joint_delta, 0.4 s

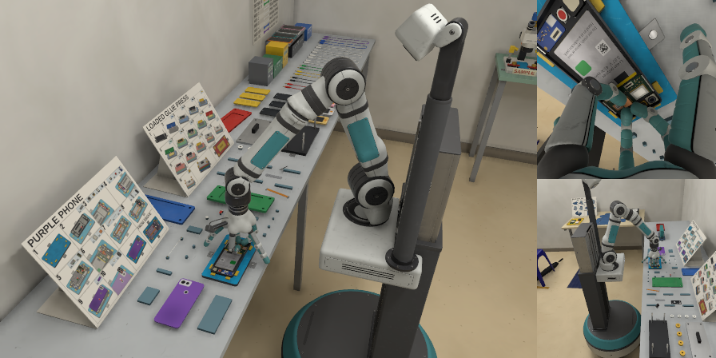R joints -24 13 129 0 38 119, 426 161 16, 0 0 -100, -9 -100 0, 12, tips 0 -13 132, 101 -33 138, 8 12 132, -8 11 133, -107 -35 135. Torso joints 521. Base. Camera 33 1184 1033, 23 -79 -57, -96 -29 1

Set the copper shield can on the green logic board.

R500500500500500500502t500499500i500500500m501501500r500501500l500500500 B500500500
